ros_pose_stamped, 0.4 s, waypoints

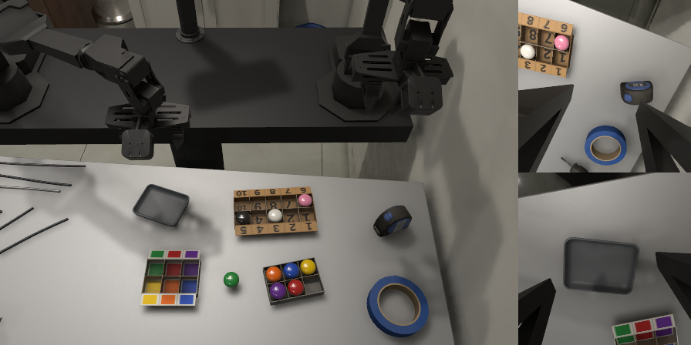R 344 1 163, -3 1 -100, -1 100 1, 66. L 373 417 298, -1 -6 -100, 0 100 -6, 42. Camera 865 195 805, -58 1 -82, 1 100 0
right_pose: {position: {x: 0.3438, y: 0.0014, z: 0.1635}, orientation: {x: 0.003, y: -1.000, z: -0.005, w: 0.015}}
right_gripper: {position: 0.0660}
left_pose: {position: {x: 0.3734, y: 0.4166, z: 0.2979}, orientation: {x: 0.002, y: -1.000, z: 0.030, w: 0.007}}
left_gripper: {position: 0.0420}

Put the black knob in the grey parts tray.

right_pose: {position: {x: 0.3181, y: -0.1191, z: 0.1503}, orientation: {x: 0.004, y: -0.999, z: 0.014, w: 0.029}}
left_pose: {position: {x: 0.3920, y: 0.3429, z: 0.2406}, orientation: {x: -0.103, y: -0.994, z: 0.031, w: -0.018}}
left_gripper: {position: 0.0421}
